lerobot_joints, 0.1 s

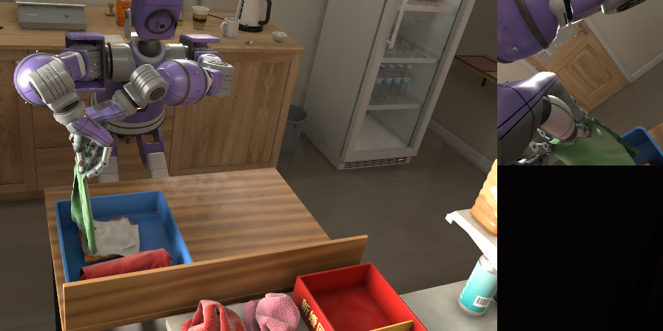R joints 137 30 -77 35 108 -103 -78, 629 -261 267, 8 -17 -98, 1 98 -17, 0, tips 15 36 126, 22 51 126, 4 51 127, -13 47 121. L joints 136 -7 -83 52 119 -55 -36, 544 -258 266, 10 -24 -97, 1 97 -24, 0, tips 13 -36 125, 20 -49 125, 4 -50 126, -12 -47 122. Torso joints 334. Base. Camera 1634 -404 927, -75 41 -52, 39 91 16
{"right_j1.pos": 137.3, "right_j2.pos": 30.0, "right_j3.pos": -77.3, "right_j4.pos": 35.2, "right_j5.pos": 108.0, "right_j6.pos": -103.1, "right_j7.pos": -78.4, "right_grip.pos": 0, "right_thumb_x.pos": 15.1, "right_thumb_y.pos": 35.9, "right_thumb_z.pos": 126.0, "right_index_x.pos": 21.6, "right_index_y.pos": 50.7, "right_index_z.pos": 125.7, "right_middle_x.pos": 4.2, "right_middle_y.pos": 51.2, "right_middle_z.pos": 126.8, "right_ring_x.pos": -12.7, "right_ring_y.pos": 47.1, "right_ring_z.pos": 121.4, "left_j1.pos": 135.6, "left_j2.pos": -7.5, "left_j3.pos": -83.3, "left_j4.pos": 52.4, "left_j5.pos": 119.1, "left_j6.pos": -54.8, "left_j7.pos": -35.6, "left_grip.pos": 0, "left_thumb_x.pos": 13.0, "left_thumb_y.pos": -35.6, "left_thumb_z.pos": 125.3, "left_index_x.pos": 20.0, "left_index_y.pos": -49.1, "left_index_z.pos": 125.1, "left_middle_x.pos": 3.5, "left_middle_y.pos": -50.5, "left_middle_z.pos": 126.0, "left_ring_x.pos": -12.3, "left_ring_y.pos": -47.0, "left_ring_z.pos": 121.6, "t1.pos": 333.7, "forward.pos": 0.0, "left.pos": 0.0, "turn_left.pos": 0.0}

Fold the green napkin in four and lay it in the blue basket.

{"right_j1.pos": 137.3, "right_j2.pos": 30.0, "right_j3.pos": -77.3, "right_j4.pos": 35.2, "right_j5.pos": 108.0, "right_j6.pos": -103.1, "right_j7.pos": -78.4, "right_grip.pos": 0, "right_thumb_x.pos": 16.8, "right_thumb_y.pos": 58.2, "right_thumb_z.pos": 118.2, "right_index_x.pos": 20.2, "right_index_y.pos": 41.6, "right_index_z.pos": 122.1, "right_middle_x.pos": 4.6, "right_middle_y.pos": 43.7, "right_middle_z.pos": 123.0, "right_ring_x.pos": -12.7, "right_ring_y.pos": 47.5, "right_ring_z.pos": 121.7, "left_j1.pos": 135.6, "left_j2.pos": -7.5, "left_j3.pos": -83.3, "left_j4.pos": 52.4, "left_j5.pos": 119.1, "left_j6.pos": -54.8, "left_j7.pos": -35.6, "left_grip.pos": 0, "left_thumb_x.pos": 16.7, "left_thumb_y.pos": -54.6, "left_thumb_z.pos": 119.3, "left_index_x.pos": 19.5, "left_index_y.pos": -38.4, "left_index_z.pos": 121.4, "left_middle_x.pos": 4.2, "left_middle_y.pos": -45.2, "left_middle_z.pos": 123.5, "left_ring_x.pos": -12.3, "left_ring_y.pos": -47.1, "left_ring_z.pos": 121.5, "t1.pos": 333.7, "forward.pos": 0.0, "left.pos": 0.1, "turn_left.pos": 0.0}
